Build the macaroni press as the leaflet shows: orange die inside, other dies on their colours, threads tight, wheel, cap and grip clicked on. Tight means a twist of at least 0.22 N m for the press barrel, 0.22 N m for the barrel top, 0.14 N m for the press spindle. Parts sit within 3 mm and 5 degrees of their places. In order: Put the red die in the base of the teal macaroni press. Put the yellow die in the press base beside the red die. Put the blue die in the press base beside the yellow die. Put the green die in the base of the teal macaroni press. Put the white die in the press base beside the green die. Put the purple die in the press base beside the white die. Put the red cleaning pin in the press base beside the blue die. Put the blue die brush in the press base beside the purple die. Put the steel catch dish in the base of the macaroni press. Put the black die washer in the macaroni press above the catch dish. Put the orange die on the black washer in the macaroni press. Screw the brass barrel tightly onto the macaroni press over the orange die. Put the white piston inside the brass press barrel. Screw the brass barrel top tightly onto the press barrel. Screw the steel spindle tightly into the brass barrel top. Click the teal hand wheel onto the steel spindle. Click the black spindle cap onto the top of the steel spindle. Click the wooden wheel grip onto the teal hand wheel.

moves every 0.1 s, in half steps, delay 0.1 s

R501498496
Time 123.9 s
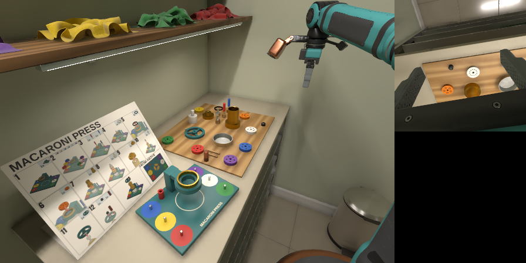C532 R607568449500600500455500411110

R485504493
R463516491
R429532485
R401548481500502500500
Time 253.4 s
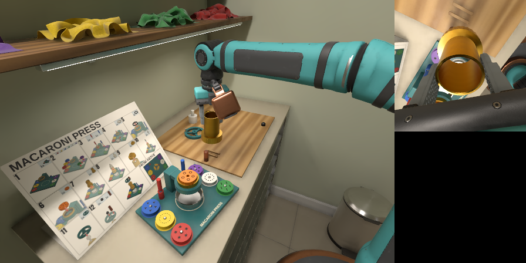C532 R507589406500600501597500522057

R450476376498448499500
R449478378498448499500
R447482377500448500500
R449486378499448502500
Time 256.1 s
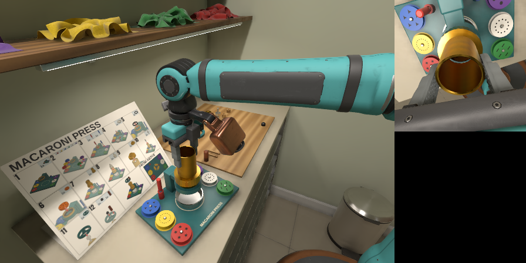C532 R489595363500600500565500576057

R502502499500506500500
R502500499500544500500
R502502499500590500500
R502502499500626500500
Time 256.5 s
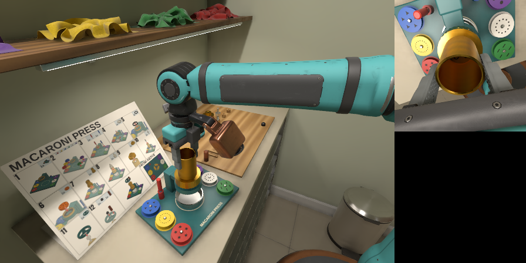C532 R489596363500600500573500569057

R502502499500642500500
R502502499500646500500
R502502499500646500500
R502502499500646500500
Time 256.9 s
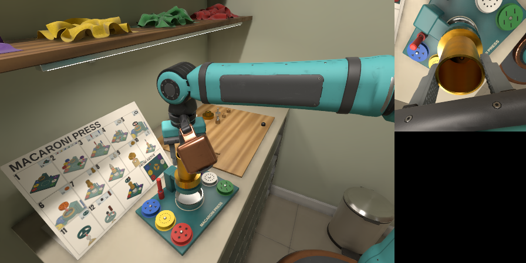C532 R489596363500600500600500508057

R502502499500646500500
R502502499500646500500
R504502499500646500500
R504502499500646500500
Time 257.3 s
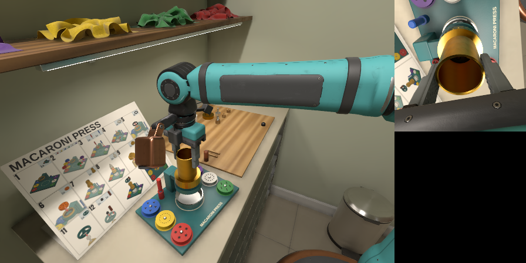C532 R489596363500600500574500433057

R505502497500648500500
R505502497500648500500
R505502497500648500500
R505502497500646500500
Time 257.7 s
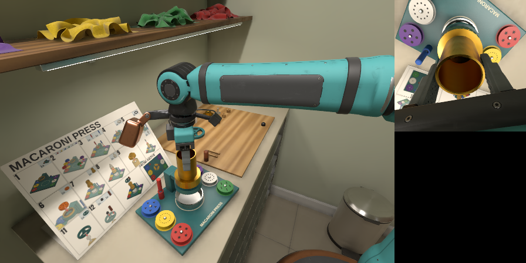C532 R489596363500600500501500400057

R505502497500646500500
R505502497500646500500
R505502497500646500500
R503502497500646500500
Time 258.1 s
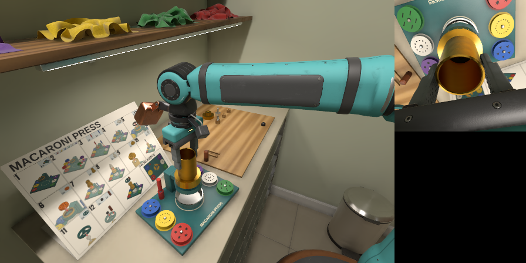C532 R489596363500600500421500439057

R503502497500646500500
R503502497500646500500
R503502497500648500500
R503502497500648500500
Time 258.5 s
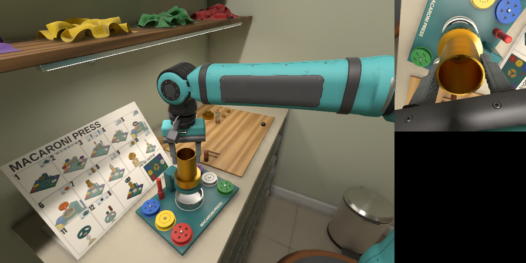C532 R489596363500600500400500506057

R503502497500648500500
R503502497500646500500
R503502497500646500500
R503502497500646500500
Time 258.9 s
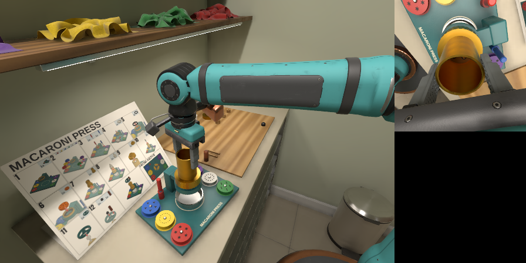C532 R489596363500600500446500584057

R503502497499638502500
R503502497499600502500
R503500497499556502500
R503500497500522500500
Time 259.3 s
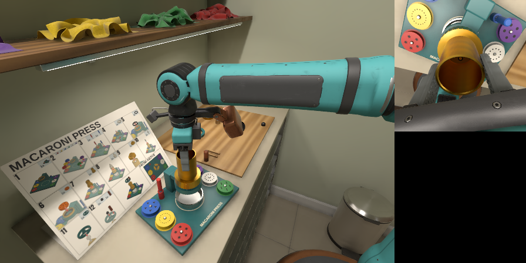C532 R489596363500600500512500599057

hold
hold
hold
R503504497500500500515
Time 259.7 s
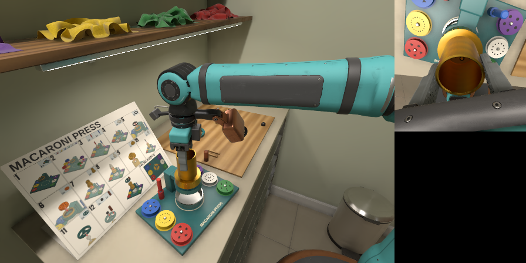C532 R489596363500600500518500598057

hold
hold
hold
R502498501500476500500
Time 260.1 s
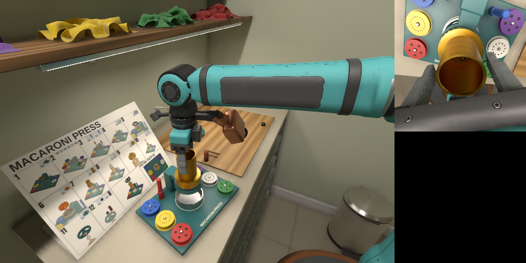C532 R489597363500600500518500598072

R502498501500432500500
R502498501500390500500
R501498498500366500500
R501496498500356500500
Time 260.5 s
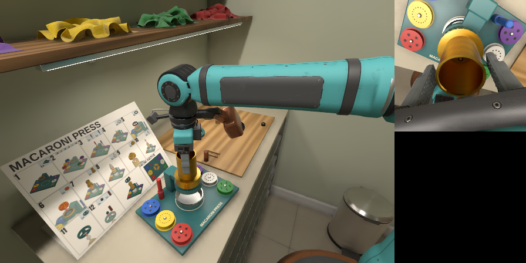C532 R489597363500600500489500599072

R501496498500354500500
R502498499502354501500
R502498501502354501500
R502498499501354502500
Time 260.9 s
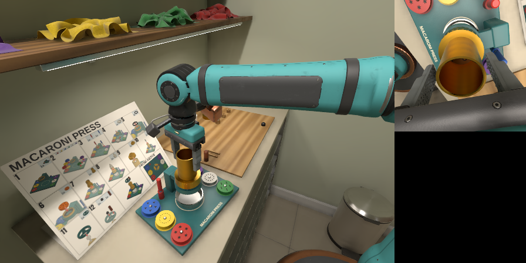C532 R489597363501600500414501552072

R502498501499354502500
R502498499499356502500
R502498499500356500500
R502498499500356500500
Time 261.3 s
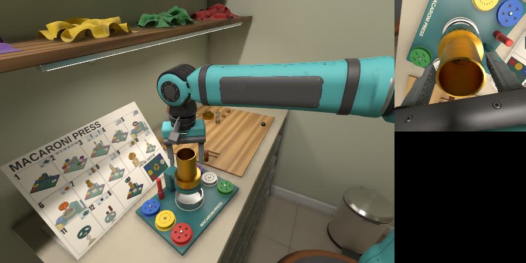C532 R489597363500600500404500473072

R502498499500354500500
R502498501499354502500
R502498501499354502500
R502496501499354502500
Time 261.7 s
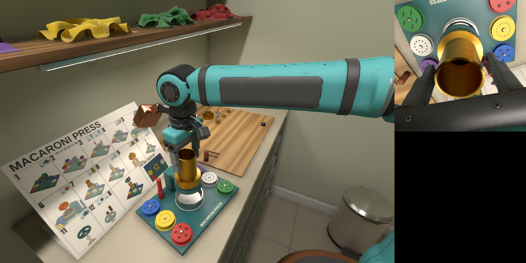C532 R489597363500600500455500411072

R502498499500354500500
R502498499500354500500
R502498499500356500500
R502498501498356499500
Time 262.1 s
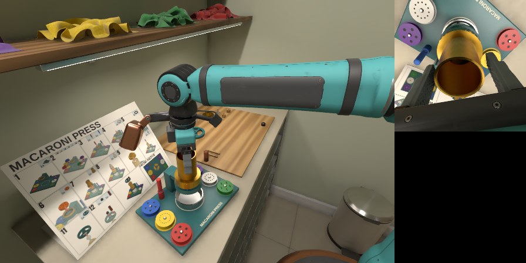C532 R489597363500600501525501403072

R502498501498356499500
R500498500498354499500
R501498498500354500500
R501498498500354500500
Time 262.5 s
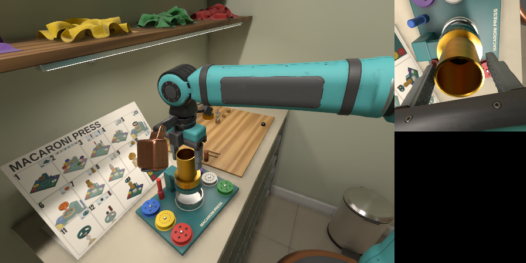C532 R489597363500600500592500461072

R502498499500354500500
R502498499500354500500
R502498501501354498500
R502498499501380498500
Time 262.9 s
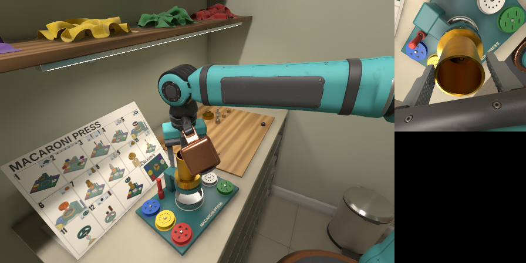C532 R489597363499600500591501542072

R502498501501424498500
hold
R502496499500490500500
R501498498500498500460
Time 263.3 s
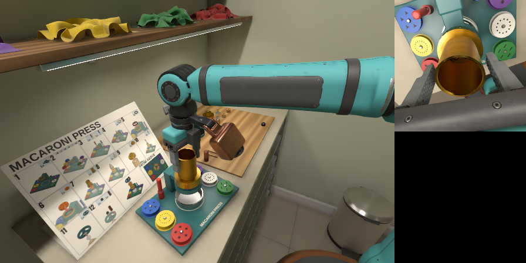C532 R489597363500600500565500576072

R501498498500500500460
R502498501500500500460
R500498500500500500490
R501498498500526500490
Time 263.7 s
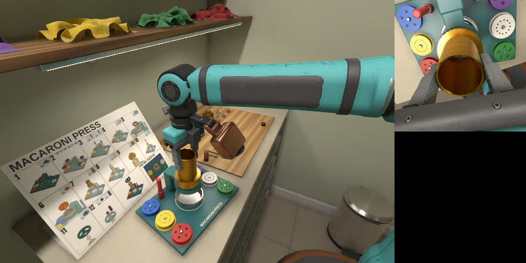C532 R489597363500600500564500577058

R501498498500568500490
R501498498500610500500
R502498501500634500500
R502498501500644500500
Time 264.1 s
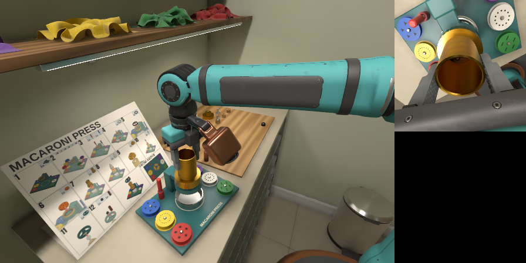C532 R489597363500600500588500547058

R502498501500646500500
R502498501500646500500
R502498499500644500500
R504498499500644500500
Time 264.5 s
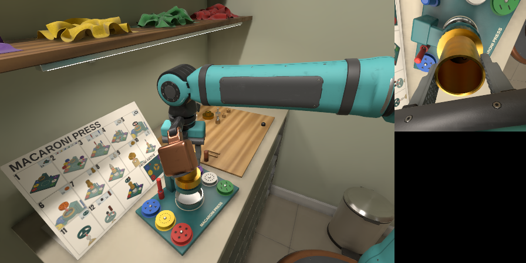C532 R489597363500600500594500467058

R504498499500646500500
R504498499500646500500
R504498499500646500500
R504498499500644500500
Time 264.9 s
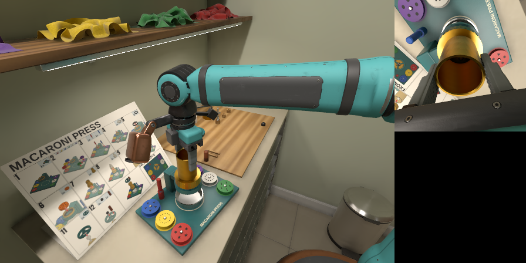C532 R488597363500600500540500408058

R505498497500646500500
R505498497500646500500
R505498497500646500500
R505498497500644500500
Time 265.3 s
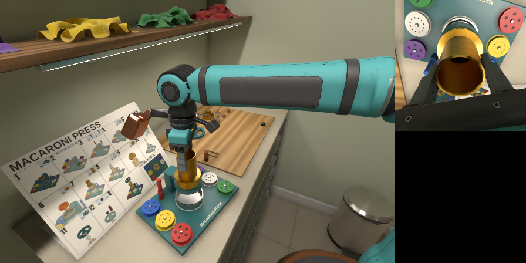C532 R488597363500600500460500408058

R506498495500644500500
R506498495500646500500
R506498495500646500500
R504498495500646500500
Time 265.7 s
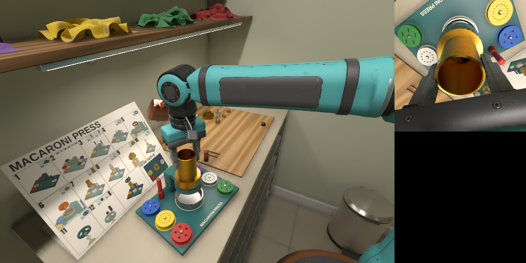C532 R489597363500600500406500467058

R504498495500644500500
R504498495500644500500
R504498495500646500500
R502498494500646500500
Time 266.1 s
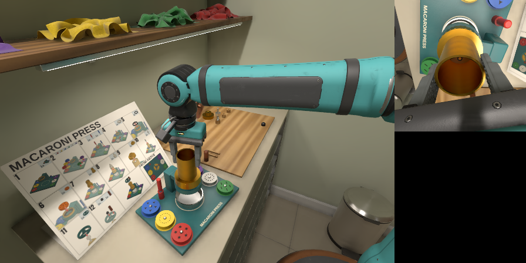C532 R489597363500600500407500537058

R502498494500646500500
R501498496500644500500
R501498496499644502500
R501498496499620502500
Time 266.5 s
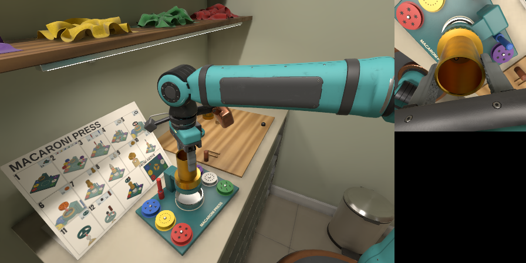C532 R489597363501600500474500597058

R501498496500578500500
hold
hold
hold
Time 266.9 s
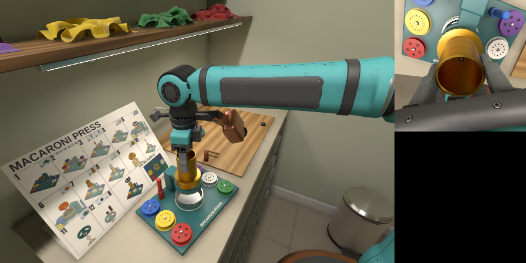C532 R489597363500600500517500598058

hold
R501498498500500500514
hold
hold
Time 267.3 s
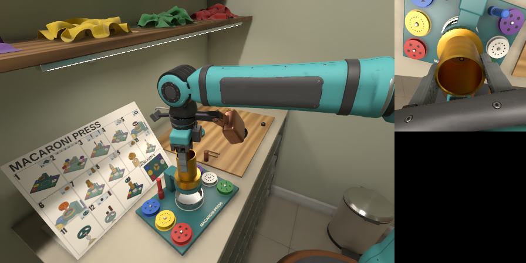C532 R489597363500600500518500598058

hold
R502498499500492500500
R502498499500454500500
R502498499500408500500
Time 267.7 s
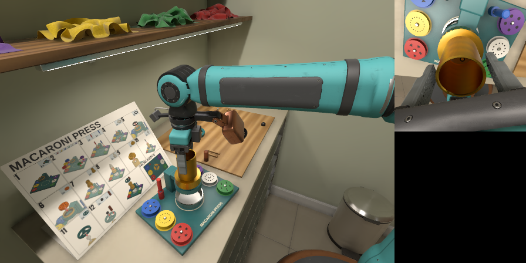C532 R489597363500600500516500599072

R502498499500374500500
R502498499500358500500
R502498499500356500500
R500498500499354502500
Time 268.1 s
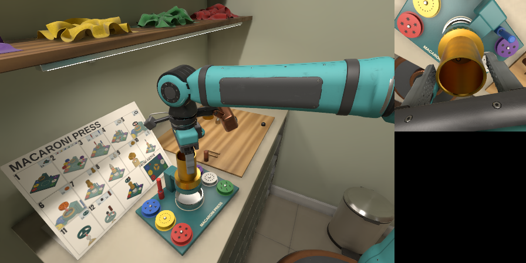C532 R489597363501600500451501587072

R500498500499354502500
R502498501501354502500
R502496499502354501500
R502496499502356501500
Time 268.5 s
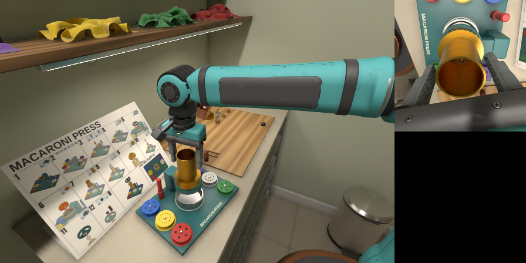C532 R489597363500600500403500523072

R502498499500356500500
R502498499499356502500
R502498499499354502500
R502498499499354502500
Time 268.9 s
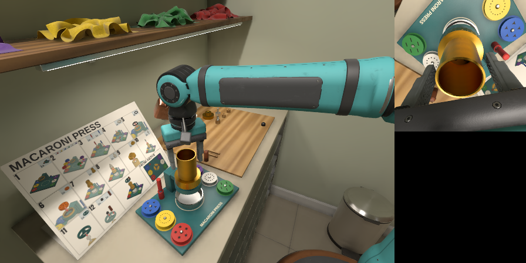C532 R489597363501600500416501445072

R502498501500354500500
R502498501500354500500
R502498501500354500500
R502498499500354500500
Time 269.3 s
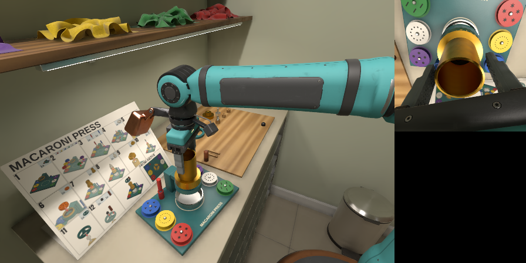C532 R489597363500600501484501401072

R502498499498356499500
R501498498498356499500
R500498500498356499500
R502498501500354500500
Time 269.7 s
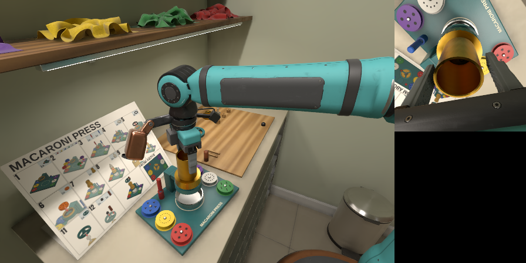C532 R489597363500600500553500415072

R502498501500354500500
R502498499500354500500
R502498499498354499500
R502498499498354499500
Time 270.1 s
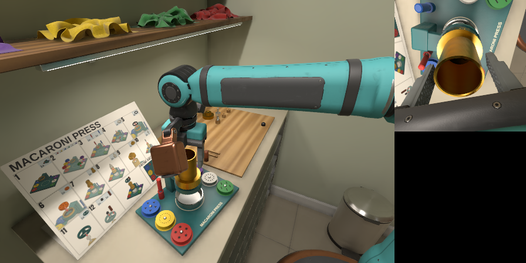C532 R489597363500600500598501481072

R502496501501354498500
R500498500500362500500
R501498498502400499500
hold
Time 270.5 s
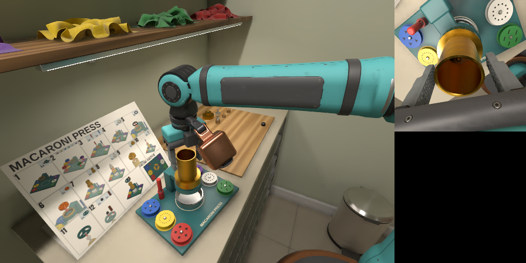C532 R489597363500600499575501566072

R502498499
R502496499500496500460
R502498501500500500460
R502498501500500500460
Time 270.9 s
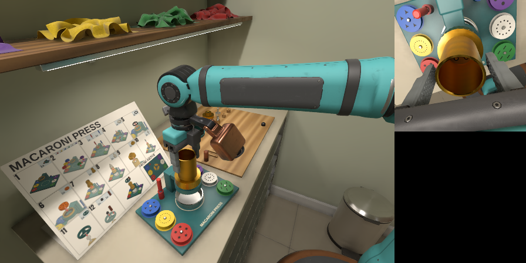C532 R489597363500600500564500576070

R501498498500500500490
R501498498500508500490
R501498498500546500490
R501498498500590500500
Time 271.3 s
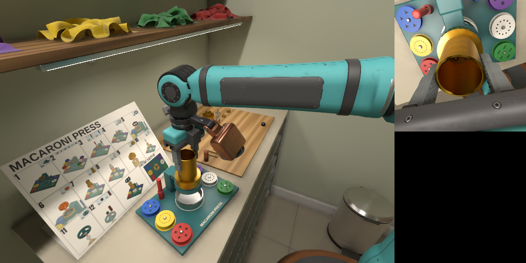C532 R489597363500600500569500573058

R501498498500626500500
R502498499500640500500
R502498499500644500500
R502498501500644500500
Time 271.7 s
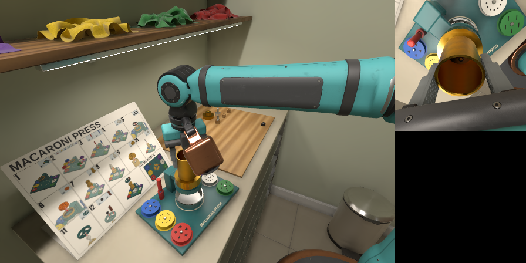C532 R489597363500600500600500508058

R502498499500646500500
R502498499500646500500
R504498499500646500500
R504498499500646500500
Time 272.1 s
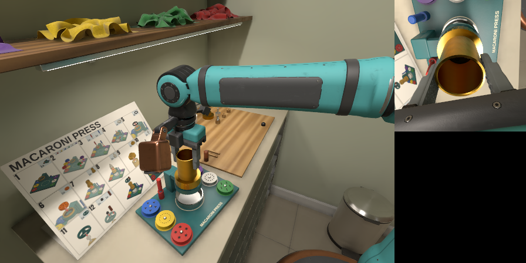C532 R488597363500600500573500432058

R504498499500646500500
R504498499500646500500
R505498497500644500500
R505498497500644500500
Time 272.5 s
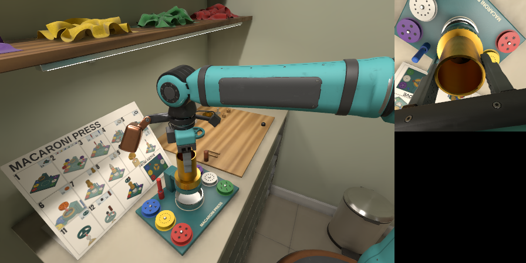C532 R488597363500600500500500400058

R505498497500644500500
R505498497500646500500
R505498497500646500500
R506498495500646500500
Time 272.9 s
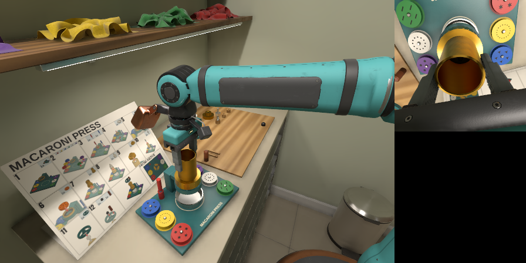C532 R488597363500600500427500432058

R506498495500646500500
R506498495500646500500
R504498495500644500500
R504498495500644500500
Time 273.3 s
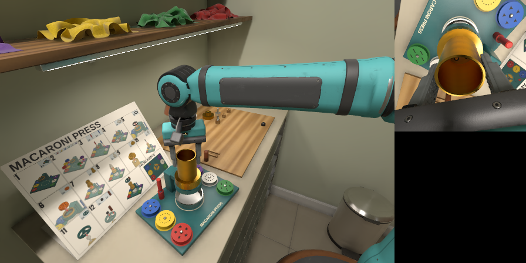C532 R489597363500600500400500508058

R504498495500644500500
R504498495500646500500
R502498494500646500500
R501498496500646500500
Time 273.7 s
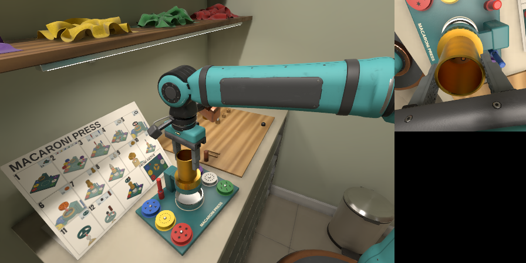C532 R489598363500600500438500578058

R501498496500644500500
R501498496500638500500
R501498496500600500500
hold
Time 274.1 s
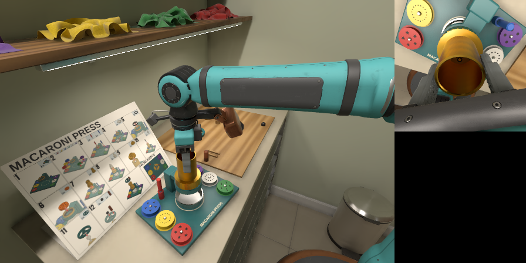C532 R489598363500600500509500600058

hold
hold
hold
R501498498500500500500
hold
